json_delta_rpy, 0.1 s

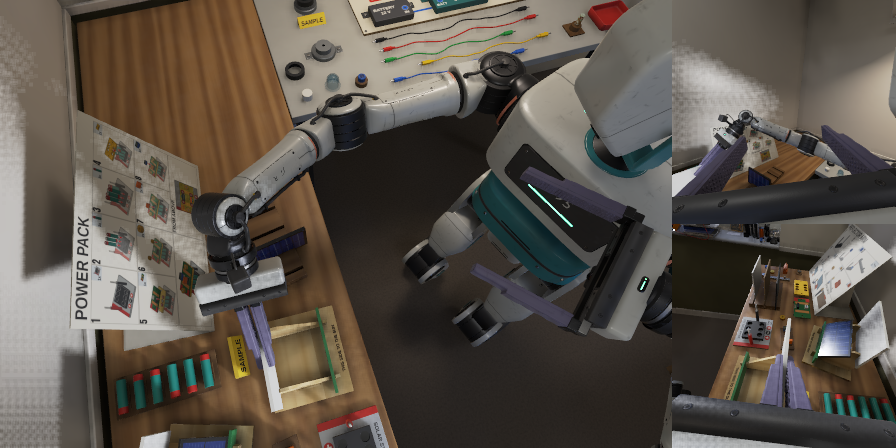R 688 -92 196, 26 67 -70, 93 -37 0, 5. L 339 -10 437, 37 -93 -2, -90 -37 23, 128. Base. Camera 631 16 895, -24 -31 -92, -80 59 1

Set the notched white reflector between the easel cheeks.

{"right": {"position": {"x": -0.2, "y": -0.3, "z": -2.2}, "grip": 0.00}}
